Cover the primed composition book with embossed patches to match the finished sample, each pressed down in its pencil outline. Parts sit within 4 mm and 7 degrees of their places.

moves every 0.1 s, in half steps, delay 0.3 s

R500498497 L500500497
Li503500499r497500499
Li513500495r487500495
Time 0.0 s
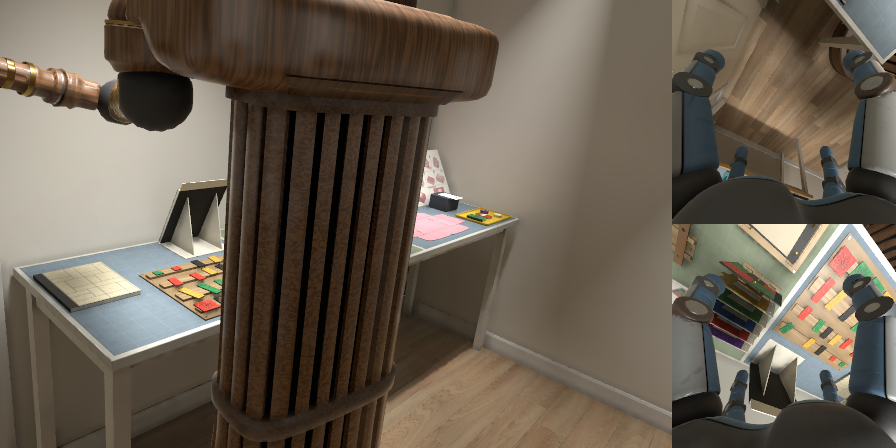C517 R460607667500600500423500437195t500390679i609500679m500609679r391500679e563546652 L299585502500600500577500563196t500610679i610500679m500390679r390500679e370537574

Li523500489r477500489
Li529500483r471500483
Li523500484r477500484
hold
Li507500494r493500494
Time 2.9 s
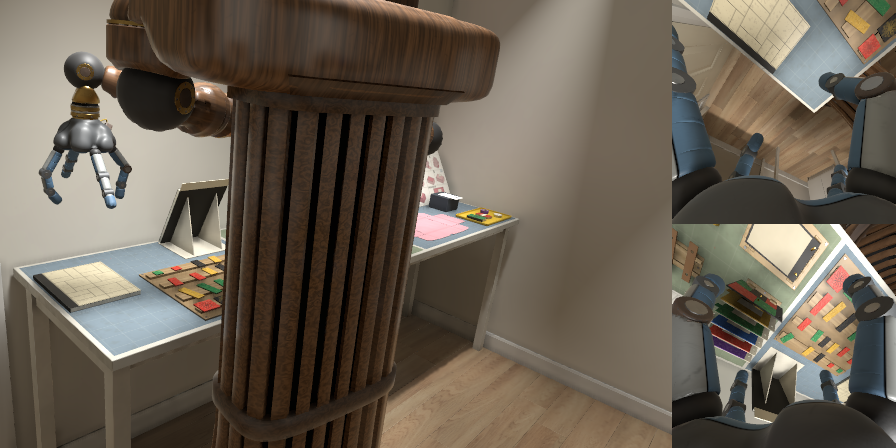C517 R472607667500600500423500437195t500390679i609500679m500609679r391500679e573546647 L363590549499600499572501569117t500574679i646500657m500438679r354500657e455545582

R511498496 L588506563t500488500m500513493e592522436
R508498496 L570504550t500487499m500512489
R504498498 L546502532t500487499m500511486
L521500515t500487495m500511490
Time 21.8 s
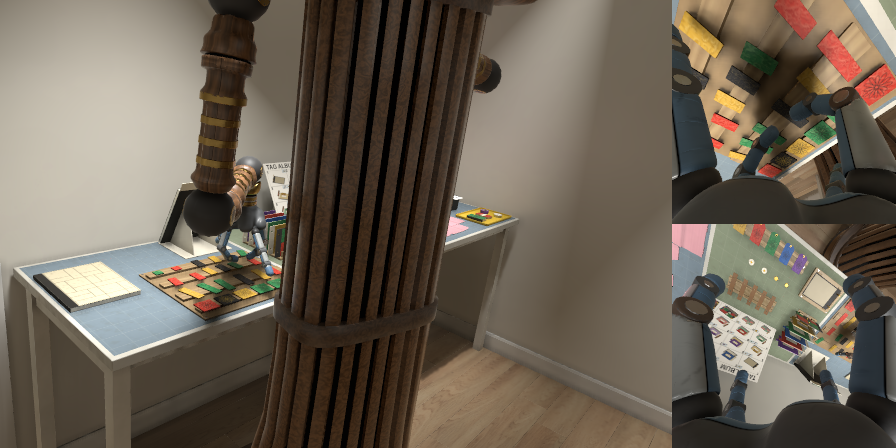C517 R518556707500600500417500444195t500390679i609500679m500609679r391500679e616496675 L446652620499600500575501566029t500524663i645500659m500475663r355500659e439583516

L514514511
hold
hold
hold
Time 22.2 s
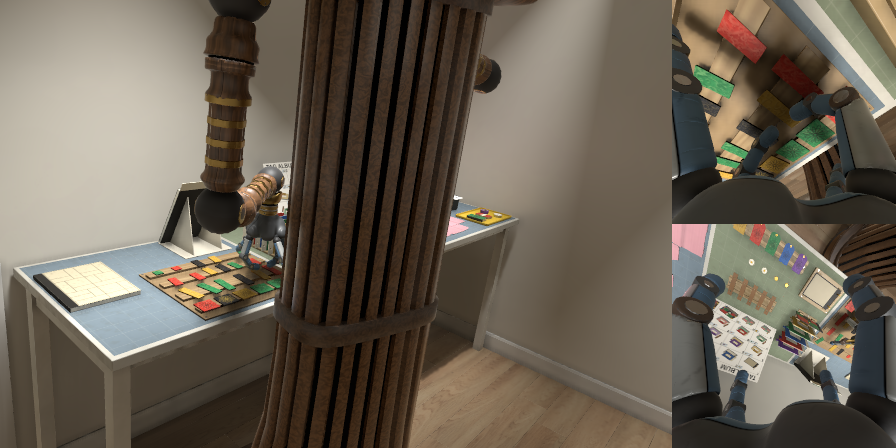C517 R518557707500600500417500444195t500390679i609500679m500609679r391500679e616496675 L459659626499600499575501566029t500524663i645500659m500475663r355500659e444583522

L499514497
L499526497500498500500
L499524497
L501514498
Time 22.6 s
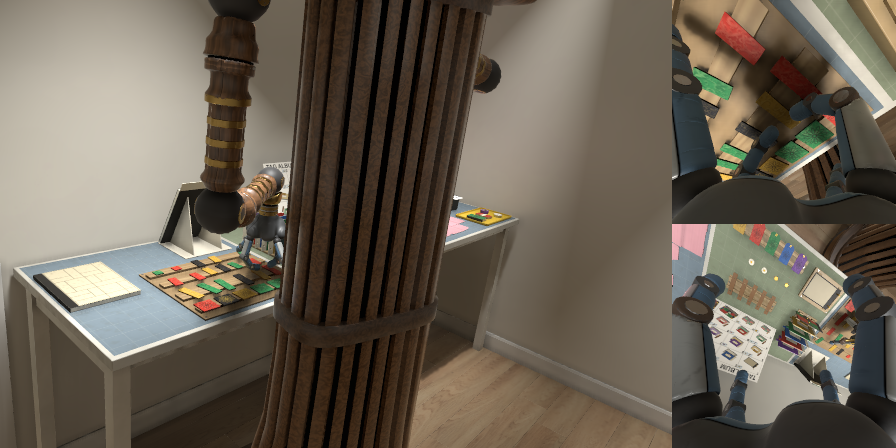C517 R518556707500600500417500444195t500390679i609500679m500609679r391500679e616496675 L459659626500600500575500566029t500524663i645500659m500475663r355500659e444583523

L499510497
L499508497
L499506497
hold
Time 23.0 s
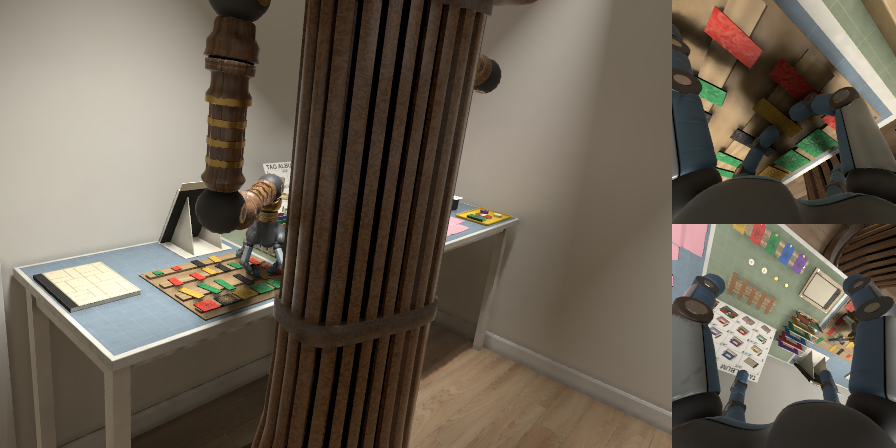C517 R518557707500600500417500444195t500390679i609500679m500609679r391500679e616496675 L459664626500600500574500567029t500524663i645500659m500475663r355500659e444583523

hold
Lt500502501
hold
L499500497
L499496497
L499494497t500496501m500505500
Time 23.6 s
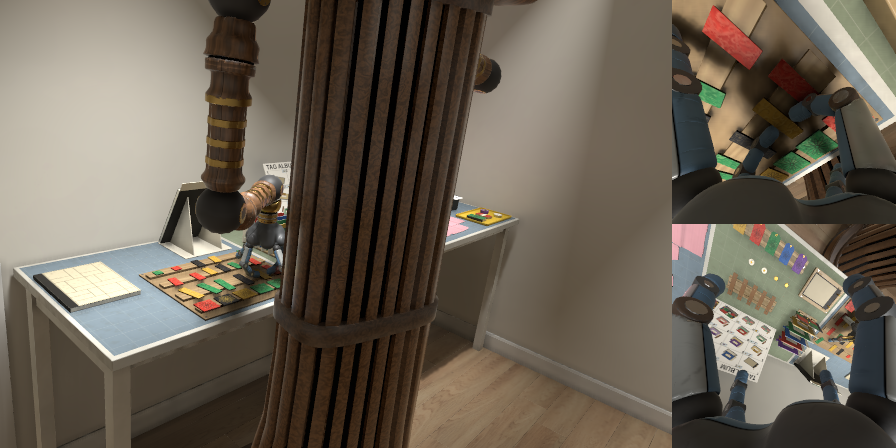C517 R518557707500600500417500444195t500390679i609500679m500609679r391500679e616496675 L459664626500600500574500567028t500523662i645500659m500476663r355500659e444583523

L499494497t500489500m500511500
Lt500499499i500500499m500502499r500500499
Lt500499500i501500498m500501500r499500499
Lt500498499i501500499m500503498
Li502500498r498500498
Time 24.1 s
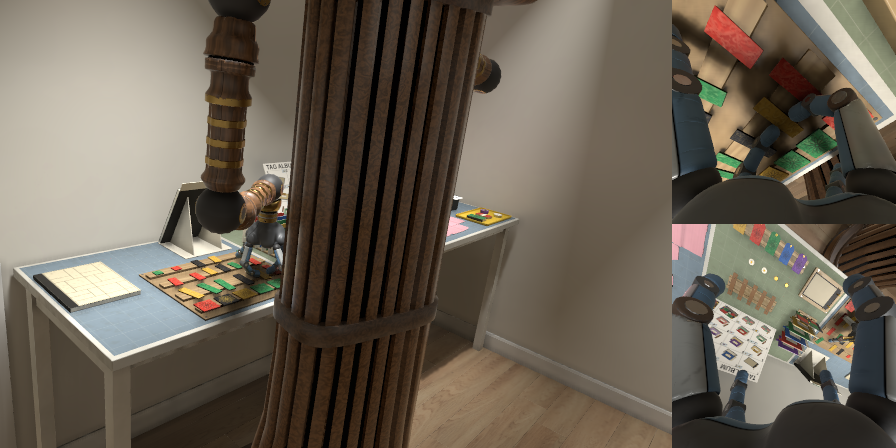C517 R518556707500600500417500444195t500390679i609500679m500609679r391500679e616496675 L459664626500600500574500567021t500520663i645500659m500479663r355500659e444583523

Lt500498500i505500496m500502500r496500497
Lt500499499i504500496m500502499r498500498
Li503500497m500502498r499500499
Li501500499r502500502
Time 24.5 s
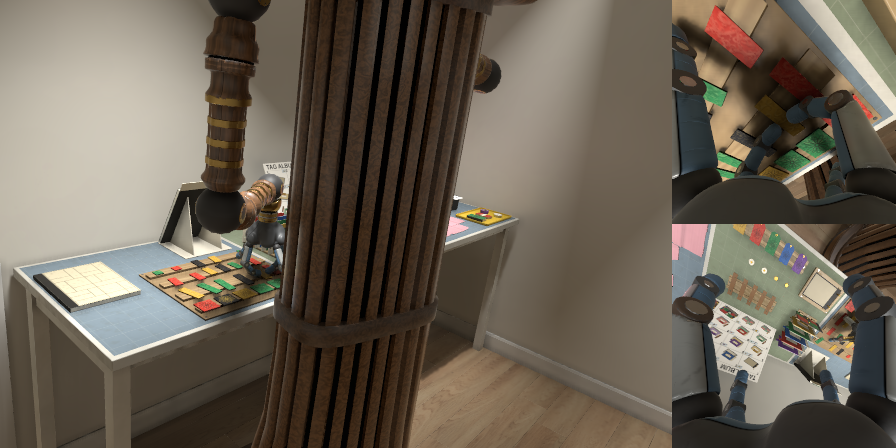C517 R518556707500600500417500444195t500390679i609500679m500609679r391500679e616496675 L459664626500600500574500567018t500518663i641500662m500481663r357500661e444583523

Lr504500503
hold
Li502500498r501500501
L491494495r501500501
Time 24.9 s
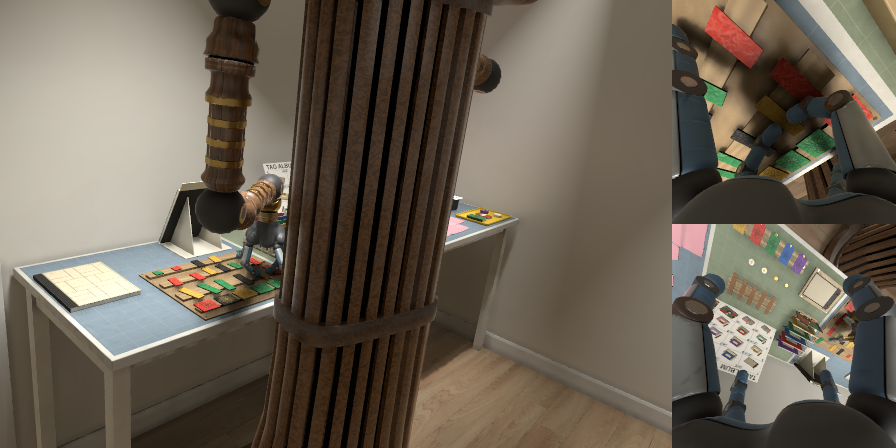C517 R518556707500600500417500444195t500390679i609500679m500609679r391500679e616496675 L459664626500600500574500567018t500518663i640500663m500481663r356500660e444583523

L475482492
L445476486r501500500e481500484
L411478477
L389484471500498500500r501500500
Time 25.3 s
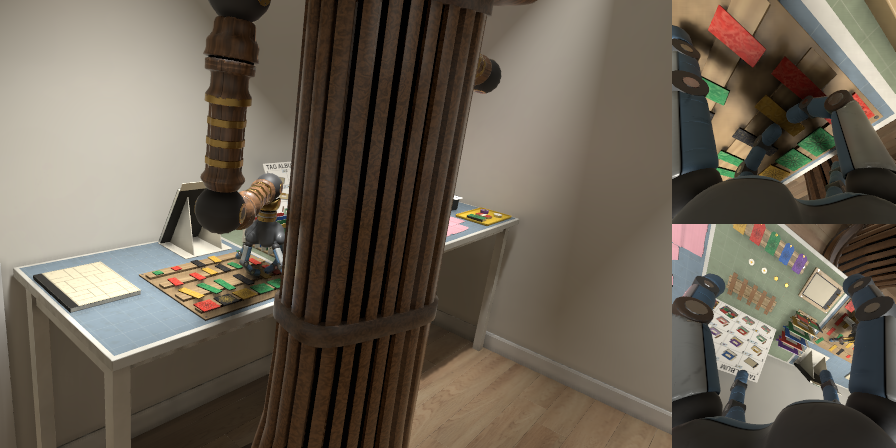C517 R518556707500600500417500444195t500390679i609500679m500609679r391500679e616496675 L458663625500600500574500567018t500519663i638500664m500481663r359500662e444583523

L377486468
L376490470500498500500
L376494470500496500500
L376494470e491498495
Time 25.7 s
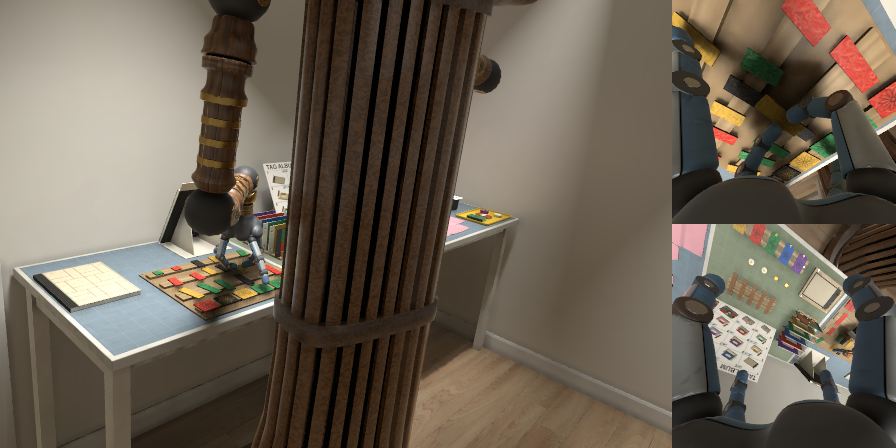C517 R518556707500600500417500444195t500390679i609500679m500609679r391500679e616496675 L438658621500600500574500567018t500519663i638500665m500481663r361500663e439583517

L376496470501496503500
L377498468501494503500
L375498467
L376498470501496503500
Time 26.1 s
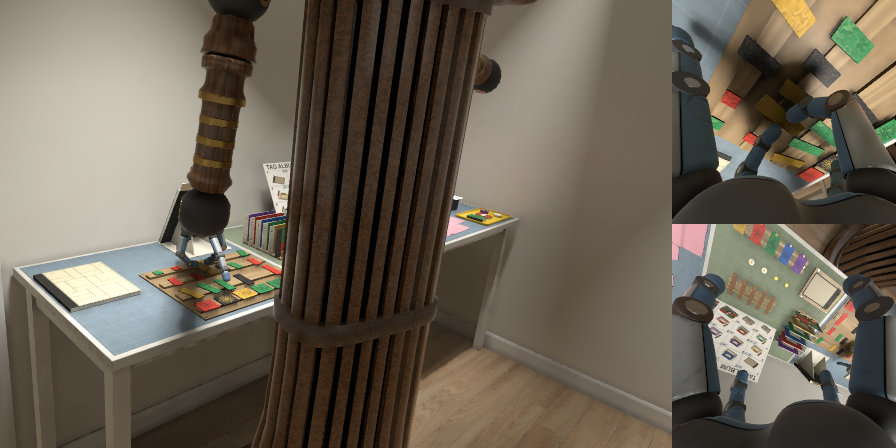C517 R518556707500600500417500444195t500390679i609500679m500609679r391500679e616496675 L410657615501600500573499569018t500519663i638500665m500481663r362500663e437583514

L378500471499494502500
L378500471499494502500
L376500470501496503500
L379502472
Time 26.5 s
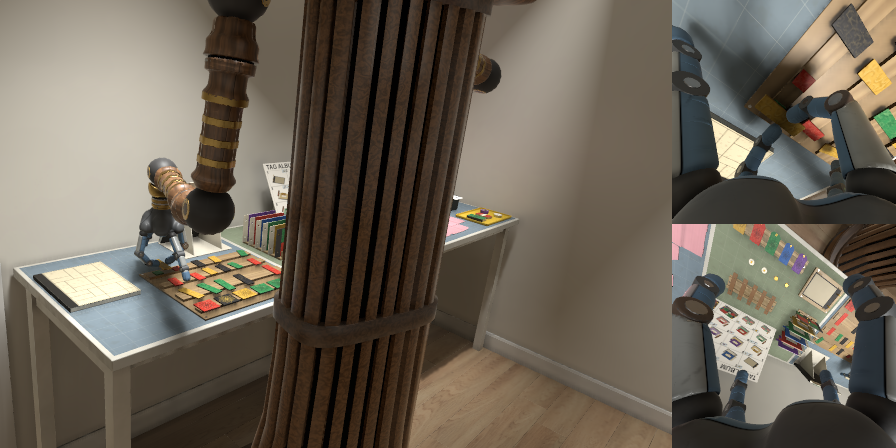C517 R518556707500600500417500444195t500390679i609500679m500609679r391500679e617496675 L382657608501600500570499571018t500519663i638500665m500481663r362500663e438583518

L385502473500496504500e492482614
L390502474
L396504475
L398506476
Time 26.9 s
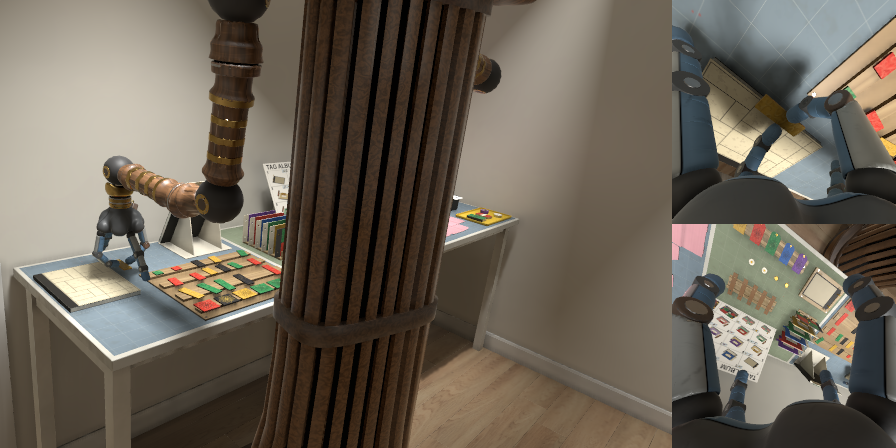C517 R518556707500600500417500444195t500390679i609500679m500609679r391500679e617496675 L356657602502600501568498573018t500519663i638500665m500481663r362500663e440582538

L418506481
L443506487
L469502493
hold
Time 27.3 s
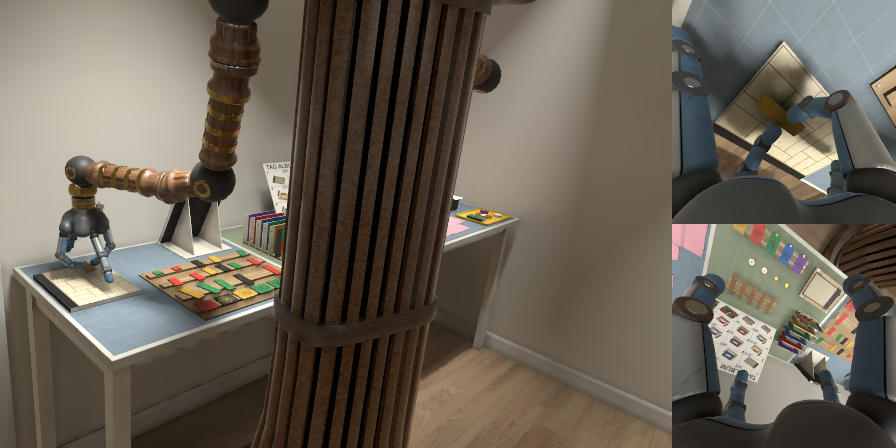C517 R518557707500600500417500444195t500390679i609500679m500609679r391500679e617496675 L333659597502600501567498574018t500519663i638500665m500481663r362500663e431576559

L500498500
Lm500501500
hold
hold
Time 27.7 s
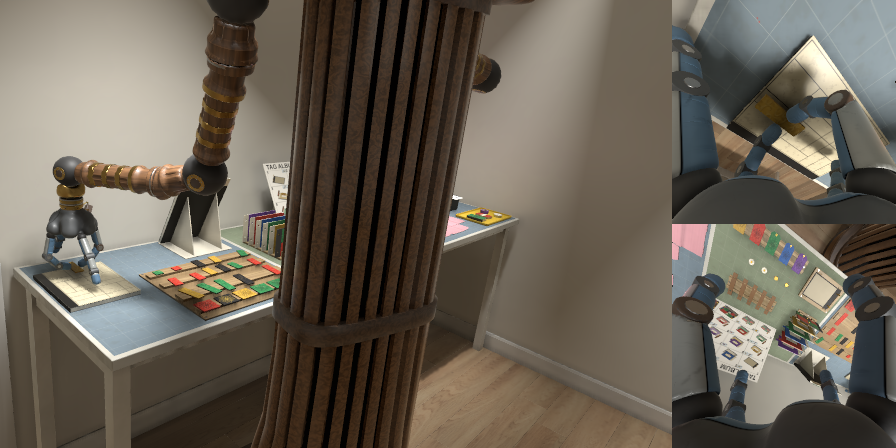C517 R518556707500600500417500444195t500390679i609500679m500609679r391500679e617496675 L328660595500600501567499574018t500519663i638500665m500481663r362500663e426573564

L500500500t500498499m500502499
L500500500
L500500500
hold
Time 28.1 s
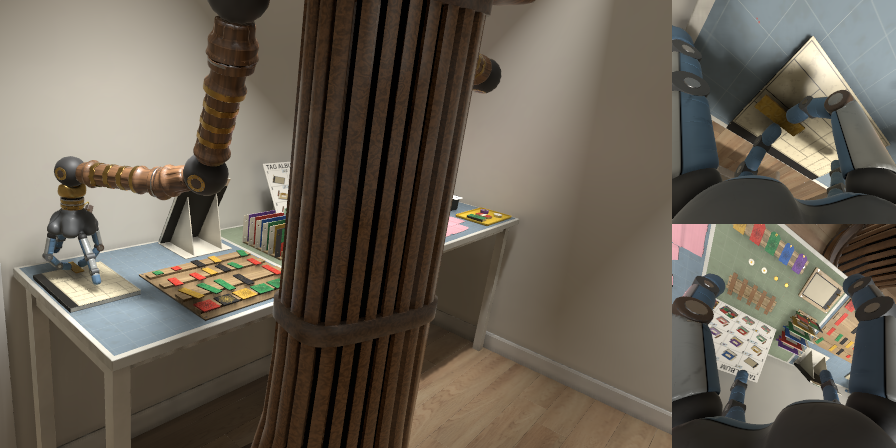C517 R518556707500600500417500444195t500390679i609500679m500609679r391500679e617496675 L328660595500600500567500574018t500518663i638500665m500481663r362500663e426574563

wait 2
L498510496
L496520495
L498518496
L498510496t500499499i503500497m500502499
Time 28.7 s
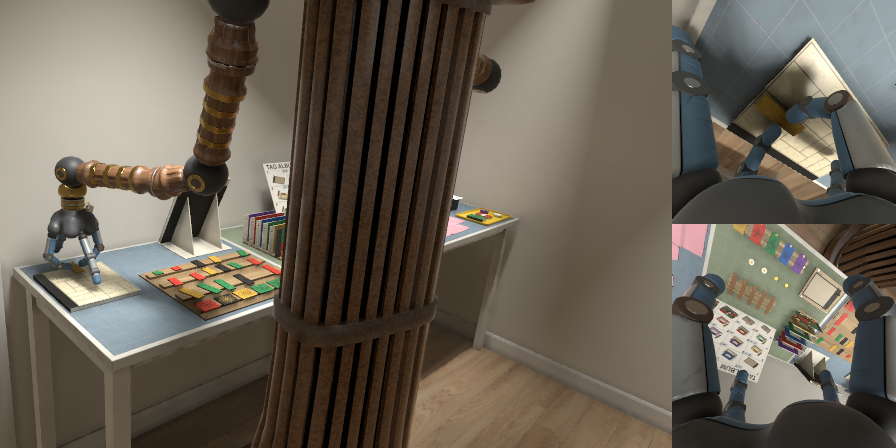C517 R518556707500600500417500444195t500390679i609500679m500609679r391500679e617496675 L328660596500600500567500574018t500518663i638500665m500481664r362500663e426574564

L499506497i501500499m500501500
Lt500501500i501500500m500499500
Lt500502500m500498500
Lt500503500m500497500
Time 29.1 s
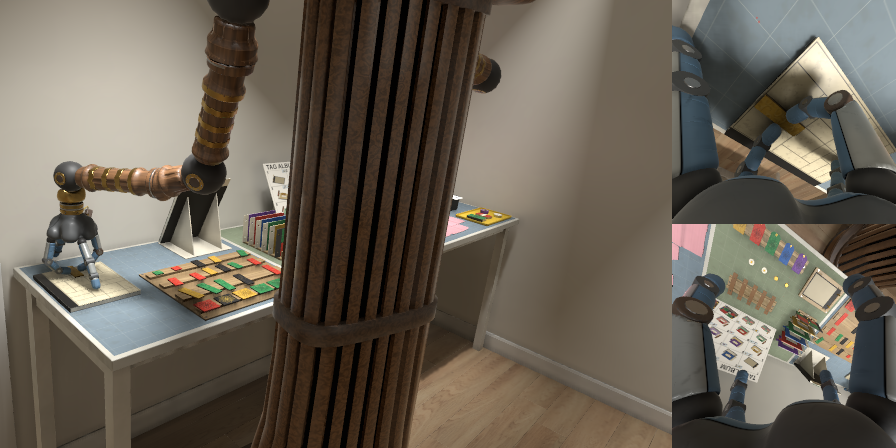C517 R518556707500600500417500444195t500390679i609500679m500609679r391500679e617496675 L327664596500600500567500574018t500518663i637500665m500481664r362500663e425573564

Lt500504500i504500497m500497500r497500498
Li506500495r495500496
Li506500495m500499499r494500496
Li504500496m500500499r495500497
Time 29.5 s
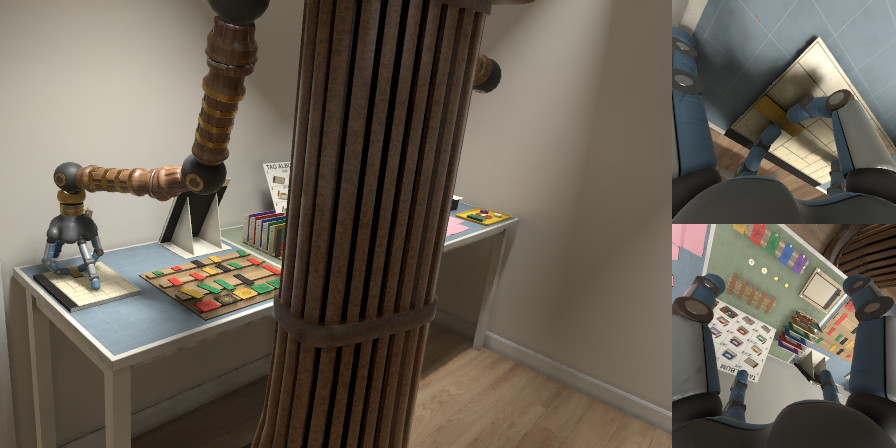C517 R518556707500600500417500444195t500390679i609500679m500609679r391500679e617496675 L327664596500600500567500574021t500520663i637500665m500479664r362500663e425573564

Li505500496
Lr499500499
Li505500496
hold
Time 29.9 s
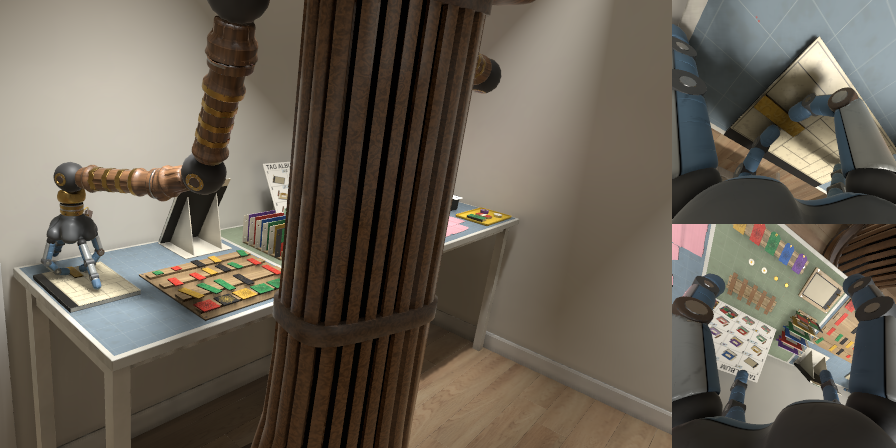C517 R518556707500600500417500444195t500390679i609500679m500609679r391500679e617496675 L327664596500600500567500574026t500523663i641500662m500478663r355500659e425573564

hold
hold
L502498497i502500498
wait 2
L499500497
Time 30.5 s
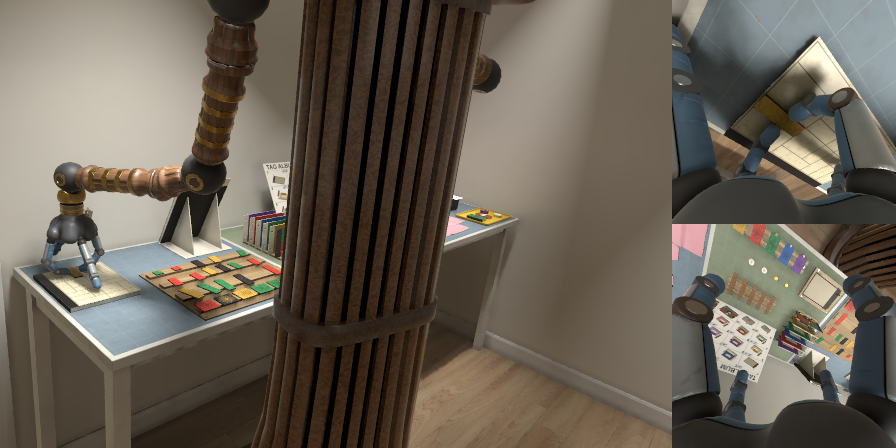C517 R518556707500600500417500444195t500390679i609500679m500609679r391500679e617496675 L327664596500600500567500574026t500523663i644500659m500478663r354500658e425573564

hold
hold
L499492497t500495500i502500498m500505500
L499486497
L497490501t500495500m500505500
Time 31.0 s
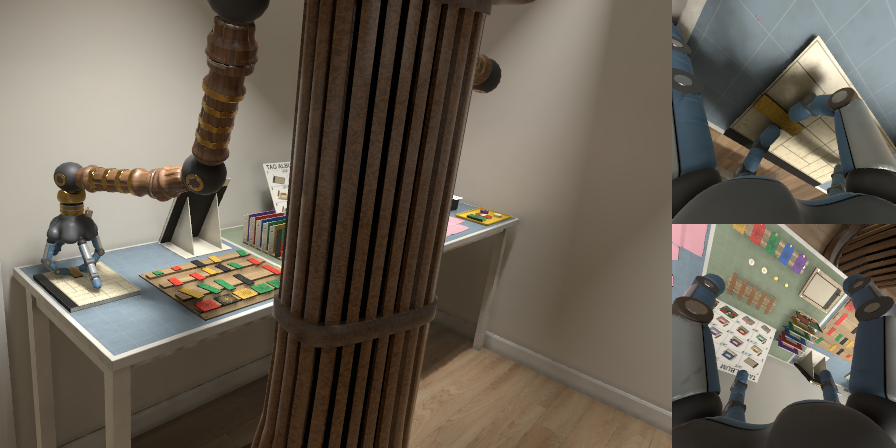C517 R518556707500600500417500444195t500390679i609500679m500609679r391500679e617496675 L327664595500600500567500574026t500523663i644500659m500478663r354500658e425573564

L494498506t500495500m500505500
L495506504t500495500m500505500
L498510499t500495500m500505500
L499510497t500499499i502500498m500501499r501500501
